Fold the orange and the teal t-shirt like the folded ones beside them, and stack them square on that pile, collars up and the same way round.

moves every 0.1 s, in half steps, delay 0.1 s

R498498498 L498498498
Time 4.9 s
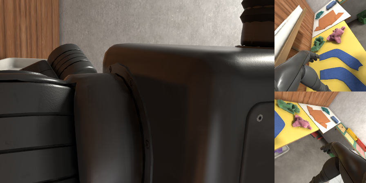C512 R558561439500600500458500591096t515488623i521606624m504606625r487607622l472604602e635476395 L467563405500600500542500409096t515512623i521394624m504394625r487393622l472396602e417545342

hold
B500499500
B500497500
B500495500
B500494500
B500493500
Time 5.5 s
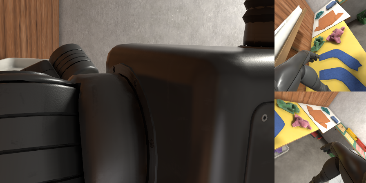C512 R559561440500600500458500591096t515488623i521606624m504606625r487607622l472604602e636476396 L468563406500600500542500409096t515512623i521394624m504394625r487393622l472396602e418545342

B500492500
B501491500
B501491500
R500498500 B500490500
B500490500
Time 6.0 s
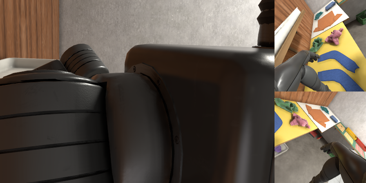C512 R563562442500600500458500591096t515488623i521606624m504606625r487607622l472604602e640476398 L473563408500600500542500409096t515512623i521394624m504394625r487393622l472396602e421545344

B500490500
B500490500
B500490500
B501491500
B501492500
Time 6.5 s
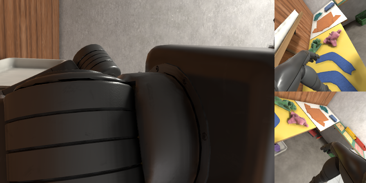C512 R568561444500600500458500591096t515488623i521606624m504606625r487607622l472604602e645476400 L478563410500600500542500409096t515512623i521394624m504394625r487393622l472396602e427545347

B500493500
B500494500
B500495500
B500496500
hold
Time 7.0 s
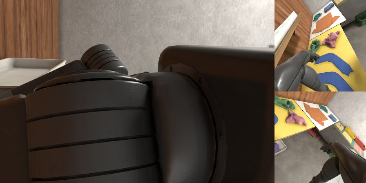C512 R571561446500600500458500591096t515488623i521606624m504606625r487607622l472604602e648476402 L481563412500600500542500409096t515512623i521394624m504394625r487393622l472396602e430545348

hold
hold
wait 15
B500499500
B497493500
B493483500
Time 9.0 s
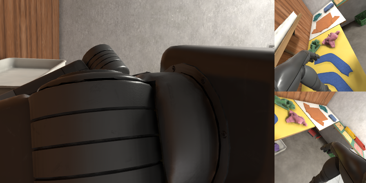C512 R572561446500600500458500591096t515488623i521606624m504606625r487607622l472604602e649476402 L481563412500600500542500409096t515512623i521394624m504394625r487393622l472396602e430545349

B489472500
B486462500
B483454500
B480448500
B479445500
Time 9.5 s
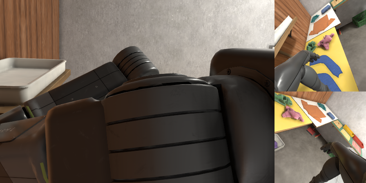C512 R589562447500600500458500591096t515488623i521606624m504606625r487607622l472604602e667477403 L499563413500600500542500409096t515512623i521394624m504394625r487393622l472396602e448545351

B479444500
B479444500
B480448500
B482454500
B485461499
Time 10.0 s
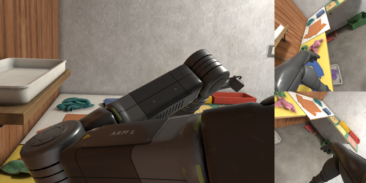C512 R622562449500600500458500591096t515488623i521606624m504606625r487607622l472604602e699476405 L532563416500600500542500409096t515512623i521394624m504394625r487393622l472396602e481545352

B489470500
B493481500
B497492500
B502498500
B508498500
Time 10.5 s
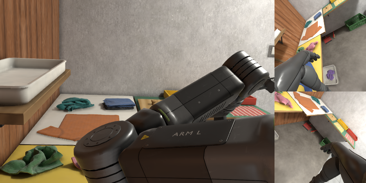C512 R638561450500600500458500591096t515488623i521606624m504606625r487607622l472604602e714476407 L547563416500600500542500409096t515512623i521394624m504394625r487393622l472396602e495545352

B514496500
B520493500
B526490500
B532488500
B537487500
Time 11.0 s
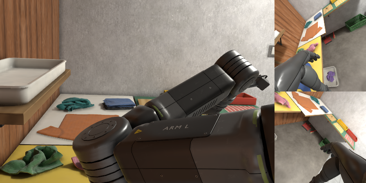C512 R636561459500600500458500591096t515488623i521606624m504606625r487607622l472604602e713476415 L546563425500600500542500409096t515512623i521394624m504394625r487393622l472396602e495545362

B541485500
B546484500
B550482500
B554481500
B557480500
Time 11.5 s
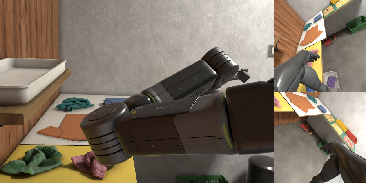C512 R634561484500600500458500591096t515488623i521606624m504606625r487607622l472604602e711476440 L543563450500600500542500409096t515512623i521394624m504394625r487393622l472396602e493545387

B560478500
B563477500
B564477500
B566477500
B566477500
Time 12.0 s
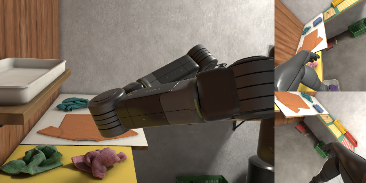C512 R631561520500600500458500591096t515488623i521606624m504606625r487607622l472604602e708476476 L540563486500600500542500409096t515512623i521394624m504394625r487393622l472396602e489545423

B567476500
B566476500
B566477500
B563478500
B562478500
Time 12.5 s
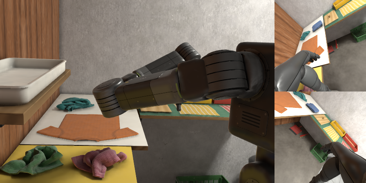C512 R627562559500600500458500591096t515488623i521606624m504606625r487607622l472604602e705476515 L537563525500600500542500409096t515512623i521394624m504394625r487393622l472396602e486545462

B561478500
B557479500
B553481500
B550482500
B545484500
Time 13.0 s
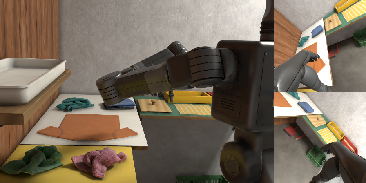C512 R624562594500600500458500591096t515488623i521606624m504606625r487607622l472604602e702476549 L534563560500600500542500409096t515512623i521394624m504394625r487393622l472396602e483545496

B541486500
B536488500
B531489500
B525491500
B519493500
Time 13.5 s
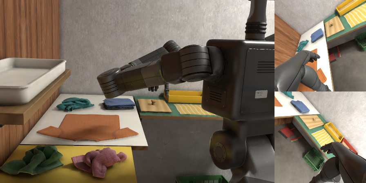C512 R622562616500600500458500591096t515488623i521606624m504606625r487607622l472604602e700476572 L532563583500600500542500409096t515512623i521394624m504394625r487393622l472396602e481545519

B513495500
B508497500
B503498501
B502497506
B504493514
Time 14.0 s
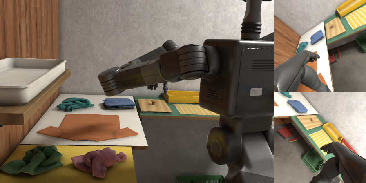C512 R622561623500600500458500591096t515488623i521606624m504606625r487607622l472604602e699476579 L531563590500600500542500409096t515512623i521394624m504394625r487393622l472396602e480545526

B508488522
B512484530
B515480538
B517476545
B520473552
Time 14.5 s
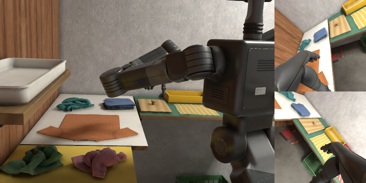C512 R614561632500600500450500587096t515488623i521606624m504606625r487607622l472604602e696476596 L528563590500600500550500414096t515512623i521394624m504394625r487393622l472396602e483545522

B522470558
B524468563
B527465568
B529463573
B530461576
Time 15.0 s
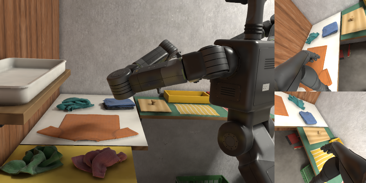C512 R594561651500600500432500573096t515488623i521606624m504606625r487607622l472604602e681476635 L519563590500600500569500427096t515512623i521394624m504394625r487393622l472396602e491545515

B531460579
B532459580
B532458582
B533458583
B532459582
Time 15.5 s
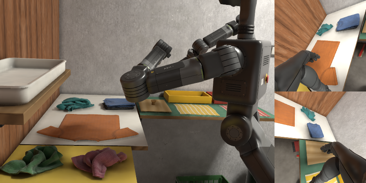C512 R561561669500600500413500549096t515488623i521606624m504606625r487607622l472604602e649476679 L508563589500600500587500451096t515512623i521394624m504394625r487393622l472396602e504545508

B532460580
B531461577
B529462574
B527464570
B526466566
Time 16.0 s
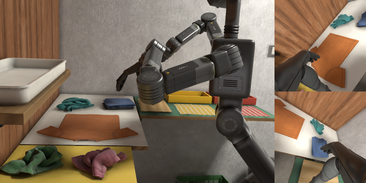C512 R524562676500600500402500521096t515488623i521606624m504606625r487607622l472604602e605476711 L497563583500600500598500479096t515512623i521394624m504394625r487393622l472396602e518545504

B523469559
B520472554
B518475548
B515479540
B512483533
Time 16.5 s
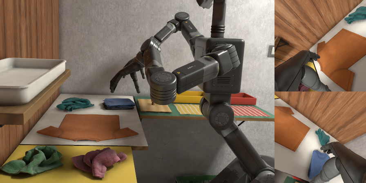C512 R496562674500600500400500499096t515488623i521606624m504606625r487607622l472604602e568476726 L491563578500600500600500501096t515512623i521394624m504394625r487393622l472396602e529545505

B509487525
B506491517
B503496508
hold
hold
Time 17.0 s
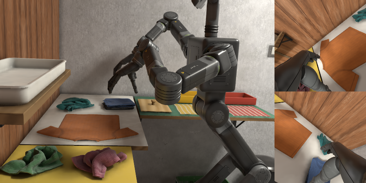C512 R486562671500600500401500490096t515488623i521606624m504606625r487607622l472604602e553476730 L489563575500600500599500510096t515512623i521394624m504394625r487393622l472396602e533545506

hold
hold
hold
R500498500
R499496506500502502500
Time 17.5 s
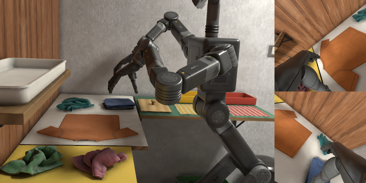C512 R486561671500600500400500490096t515488623i521606624m504606625r487607622l472604602e553476730 L489563575500600500600500510096t515512623i521394624m504394625r487393622l472396602e532545506

R497492518502506502500
R497490534501510504500
R495490548501514506500e536530532
R495492560501518506500e542546541
R498496566499520506500e547554539
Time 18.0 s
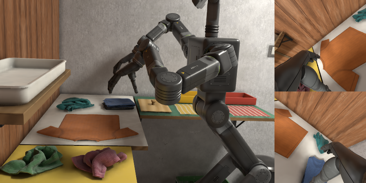C512 R485560678497600500400497497096t515488623i521606624m504606625r487607622l472604602e558480734 L489563575500600500600500510096t515512623i521394624m504394625r487393622l472396602e532545506

R500500567499520506500e547564539
R503508563497520504500e543578537
R504518553496520501500e535590534
R502528537494516499500e524602528
R501536518494512499500e513610520
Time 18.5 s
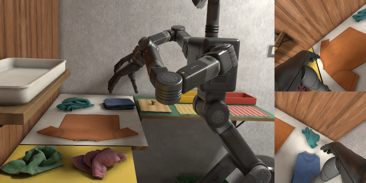C512 R484562694493600498401494514096t515488623i521606624m504606625r487607622l472604602e569498744 L489563575500600500600500510096t515512623i521394624m504394625r487393622l472396602e532545506

R496540497494508497500e494616511
R492540474495502495500e476620500 Le500502502
R487538453495496493500e461612490
R480532434495488493500e445604477
R478526422499484494500e434590470
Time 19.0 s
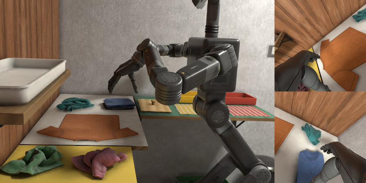C512 R483572692497600493402498519096t515488623i521606624m504606625r487607622l472604602e566527746 L489563575500600500600500510096t515512623i521394624m504394625r487393622l472396602e532545506

R479514414501482496500e429574463
R479504412504480499500e425558458
R483496414506480501500e428544457
R486492419506480501500e432530457
R489488427506482501500e439520460
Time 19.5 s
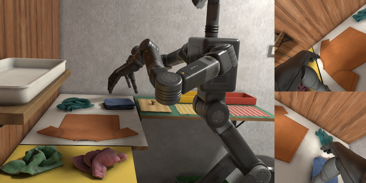C512 R478576671501600494400501503096t515488623i521606624m504606625r487607622l472604602e548545736 L489563575500600500600500510096t515512623i521394624m504394625r487393622l472396602e532545506

R491488440508484501500e447512464
R495488455508488501500e461508474
R499490469504490503500e476502482
R500492484
R501496492500498500500
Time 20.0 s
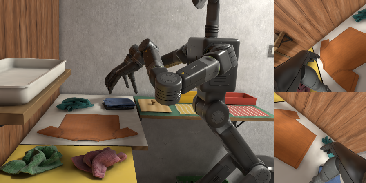C512 R476573657500600500400500490096t515488623i521606624m504606625r487607622l472604602e536548727 L489563575500600500600500510096t515512623i521394624m504394625r487393622l472396602e532545506

hold
R502498500
hold
hold
L502498498
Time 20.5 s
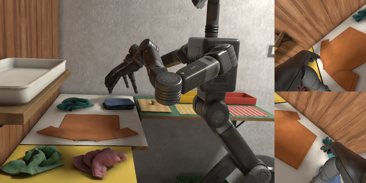C512 R476573657500600500401500489096t515488623i521606624m504606625r487607622l472604602e535548726 L489563575500600500600500510096t515512623i521394624m504394625r487393622l472396602e532545506

R502496498
R504496499
hold
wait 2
R501506494t500504501i500496501m500496500r500496500l500497502 L506510503500496500500t500496501i500504501m500504500r500505500l500503502e499490496
R501516492t500510501i500490501m500490500r500490500l500493504 L507522505500494500500t500490501i500510501m500510500r500510500l500507504e499486494
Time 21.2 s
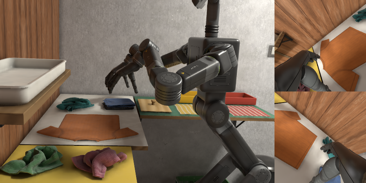C512 R476573657500600500401500490096t515488623i521606624m504606625r487607622l472604602e535548727 L489563575500600500600500510096t515512623i521394624m504394625r487393622l472396602e532545506

R502522490t500511501i500488501m500488500r500488500l500491504 L507528505500494500500t500489501i500512501m500512500r500512500l500509504e500496498
R502522490t500513500i500488500m500488500r500488500l501491504 L509530505500492500500t500487500i500512500m500512500r500512500l501509504
R502520490t500512500i500489500m500488500r500488500l501492503 L509530505500492500500t500488500i500511500m500512500r500512500l501508503
R501520492t500512500i500489500m500488500r500488500l500491502 L509528505500492500500t500488500i500511500m500512500r500512500l500509502
R499522492t500513500i500489500m500488500r500488500l500488501 L509528507500492500500t500487500i500511500m500512500r500512500l500512501
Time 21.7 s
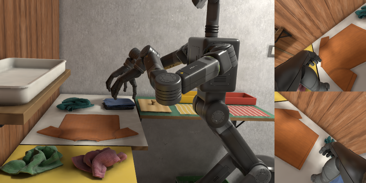C512 R476579654500600500401500490067t515506624i521587626m504588625r488588622l473591608e535551725 L491571576500600500599500517067t515494624i521413626m504412625r488412622l473408608e532545506

R501522492t500512500i500489500m500488500r500488500l500486501 L509530507500492500500t500488500i500511500m500512500r500512500l500514501
R502522490t500510500i500488500m500488500r500488500l500488500 L507528505500492502500t500490500i500512500m500512500r500512500l500512500
R502520490t500508500i500495500m500495500r500495500l500495500 L509528505500494500500t500492500i500505500m500505500r500505500l500505500
R500520490t500502500i500495500m500495500r500496500l500496500 L509528507500494500500t500498500i500505500m500505500r500504500l500504500
R499520492t500503500i500498500 L509530507500492500500t500497500i500502500m500502500
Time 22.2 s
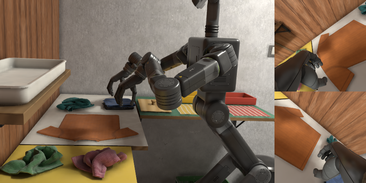C512 R476585652500600500401500490036t515522624i521572626m504573625r488573622l472575609e536554724 L492579578500600500597500523036t515478624i521428626m504427625r488427622l472425609e533550509

R501522492500500502500t500503499i500496499 L509530505500492500500t500497499i500505499
R501522492t500501500i500499500 L509528505502492500500t500499500i500501500
R502522490 L509528507502492500500
R500520490t500499500i500501500 L509530507500492500500t500501500
R502520490 L509528505500492502500i500499500e500512510
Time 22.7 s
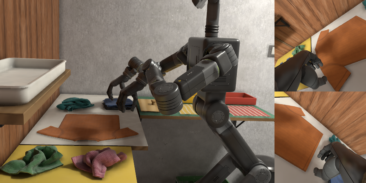C512 R475591650500600500401500490032t515523624i521570626m504570625r488571622l472573609e536557722 L494587580500600500595500530032t515477624i521430626m504429625r488429622l472427609e534555512

R501520492 L509528505500492502500
R501522492 L507528507500494500500
R499522492 L507528507500494500500
R500522490 L509530505500492500500
R502520490 L509530505500492500500
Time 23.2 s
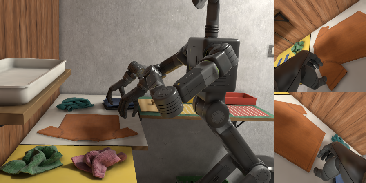C512 R475597648500600500401500490032t515523624i521570625m504570625r488571622l472573609e537560721 L496595582500600500593500536033t515477624i521430625m504429625r488429622l472427609e534559514

R502520490 L509530505500492500500
R501522492 L509528507500492500500
R499522492 L509528507500492500500
R499518492 L507526505500494500500
R501512494 L506516503500496500500
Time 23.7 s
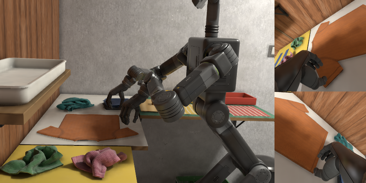C512 R475603646500600500401500489032t515523624i521570625m504570625r488571622l472573609e537563719 L498603584500600500590500543033t515477624i521430625m504429625r488429622l472427609e536564518

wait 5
L502498498
hold
hold
R500510498 L500510498
R500522498 L500522498e505502497
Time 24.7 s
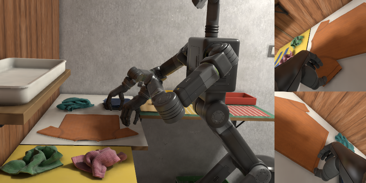C512 R475604646500600500401500490032t515523624i521570625m504570625r488571622l472573609e538564718 L498604585500600500590500544033t515477624i521430625m504429625r488429622l472427609e536566519

R500528498 L500528498e507504497
R498524498 L500526498e507504497
R500522498 L502522498
R500518498 L500518498
R500512500 L502514500
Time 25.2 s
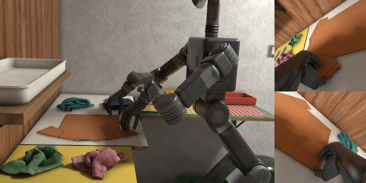C512 R475611646500600500401500490032t515523624i521570625m504570625r488571622l472573609e539566717 L498611584500600500590500544033t515477624i521430625m504429625r488429622l472427609e538567518

R500510500 L502510500
R502508498 L502508500
R502508498 L500508498
L500506498
R502506498m500501500
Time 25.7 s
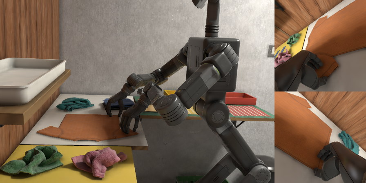C512 R474613646499600500401499490032t515523624i521570625m504570625r488571622l472573609e540567717 L498613585500600500590500544032t515477624i521430625m504430625r488429622l472427609e539568518

L502504498
hold
Rr500498500l500498500
Rt500505499i500499500m500500501r500495500l500495500
Rt501508499i500497500m500499500r500495500 Lt500499501
R500504498t501516497i500493499m500497500 L498504498t500496500i500505500m500505500r500505500l500505500
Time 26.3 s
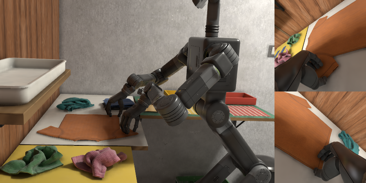C512 R474614646499600500401499490032t515523624i521570625m504570625r488570622l472572609e540567717 L498613585499600500590501544032t515477624i521430625m504430625r488429622l472427609e539568518

R496504499t502525492i500486496m500493498r500498500l500498500 L496504497
R494502499t503528489i500483495m500491498r500497500l500497500 L493502495t500495500i500505500r500505500l500505500
R492502499t502521491i499486496m500491498r500496500l500496500e490496498 L493502495t500496500i500505500m500505500r500505500l500505500
R492500499i499489497m500493499r500496500l500496500 L495502495t500496500i500504500m500504500r500505500l500505500
R494498499t502515493i499487496m500495499r500496500l500496500 L495502495t500495500i500504500m500504500r500505500l500506500
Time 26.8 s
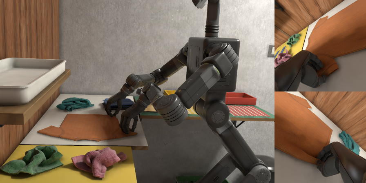C512 R473614646499600500401499490000t517546619i521560623m504561623r488564622l472565609e539567716 L496613584500600500590500544022t515472624i521436625m504436625r488435622l472433609e539568518

R496500499t502516492i500486495m500495499r500496500l500496500 L497502495i500504500m500504500r500505500l500506500
R496500499t502517492i500485495m501495499r500496500l500496500 Lt500496500i500504500m500504500r500505500l500506500
Rt502518491i499484495m501494499r500496500l500497500 L498502498t500495500i500504500m500504500r500505500l500506500
Rl500498500 Lt500495500i500505500m500504500r500505500l500506500
Rt502520490i499483494m500494498r500497500l500497500 L500502498t500495500i500505500m500504500r500505500l500506500
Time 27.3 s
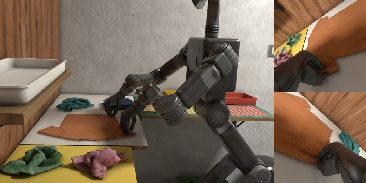C512 R472614646499600500401499490000t517546620i521559624m505557623r488557622l472559609e538566716 L495613583500600500590500544010t515467625i521442625m504442625r488443622l472443609e538568518

Rm500494498 Lt500495500i500505500m500504500r500506500l501506500
Rt503521489i500482493m500493497r500498500 Lt500494500i500505500m500504500r500506500l501505500
Rt503521489r500498500l501498500 Lt500494499i500506499m500505500r500505500
R500502498t503521489m500493497 Lt500492499i500507498m500505500
Rt503521489 Lt500496499m500506500
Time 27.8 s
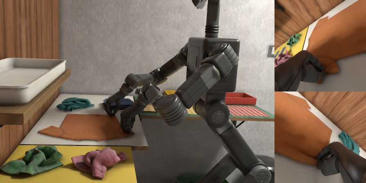C512 R472613646499600500401499490000t516546620i523558625m504556624r488554622l472556609e538566716 L495613583500600500590500544001t515462625i521447626m504447625r487450622l472450610e538568518

Ri496483493r500499500l500499500 Lt500495498i500503499m500501499
Rt503522489m501492497 Lt501481493i499510496m500504497
Lt503468486i498516493m501507495
Ri499481492r500499500l500499500 Lt505461480i497521490m501510494
Li497521490m501510495
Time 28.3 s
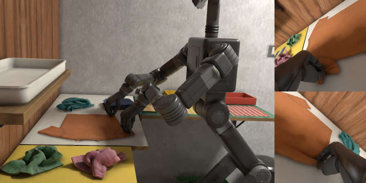C512 R472613645499600499401499489000t515547620i521558625m504556624r488553622l472555609e538566716 L495613583500600500590500544000t515461625i522449626m504449625r487452622l473451610e538568518

Rt504522488m500491496
Rr500499500l500499500
hold
Lt505464481
hold
L502500498
R500496498 L498490498500504500500
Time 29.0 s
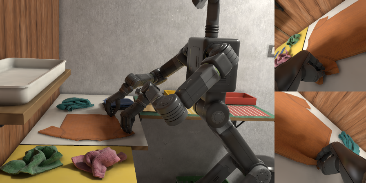C512 R472613645499600500401499490000t516547621i524557625m504555624r488551622l472553609e538566716 L495613584500600500590500544000t515459625i522448626m504449625r487452622l473451610e538568518

R500488498 L492476497500506500500
R498482500 L488466496500508500500
R496478499 L486464496500510500500e487474490
R496480499 L484466496500510500500
R496482497 L482470497500510500500
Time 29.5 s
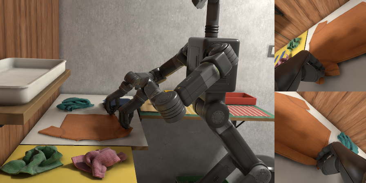C512 R471610645500600500401500490000t516547621i524557625m504555624r488551622l472553609e537565716 L493607583500600500593500538000t514459625i521448626m504449625r488453622l473451610e537564516

R494484499 L480472497500512500500
R492482499 L476472496500512500500
R490484498 L474472496500512500500
R490484498 L472472496500512500500
R490484498 L468474495502512500500
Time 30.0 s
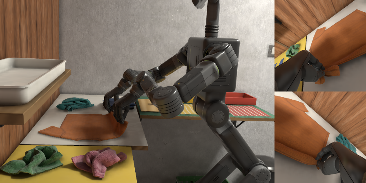C512 R469607645500600500401500489000t516547621i524557625m504555624r488551622l472553609e535564716 L487600582500600500596500528000t514459625i521448626m504449625r488453622l473451610e535559514

R488484498 L466476497502514502500
R486486498 L464476497500514502500
R484488500 L460476494500514500500e489474492
R484488500 L458478494500516500500e489472492
R484488498 L458482494500516500500
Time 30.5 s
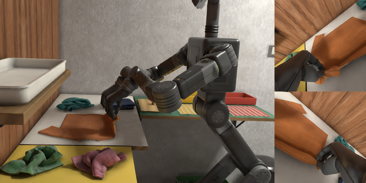C512 R465604645500600500401500490000t516547621i524557625m504555624r488551622l472553609e533563714 L477594581500600500599500516000t514459625i521448626m504449625r488453622l473451610e532554512

R488492498 L472486496
R496496499
hold
L502498500
hold
